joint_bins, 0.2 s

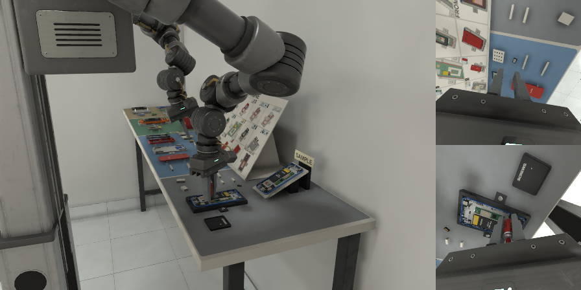R joints 64 -7 -114 94 -71 -28 63, 314 17 40, 1 0 -100, -78 -63 0, 15. L joints 75 58 -122 136 -54 -57 -114, 338 348 133, 35 5 -94, -94 1 -35, 22. Torso joints 937. Base. Camera 106 -773 430, 27 92 -29, 96 -28 0

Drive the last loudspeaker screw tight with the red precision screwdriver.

128 129 128 130 129 127 220 1 129 128 128 129 127 128 129 51 127 128 128 128
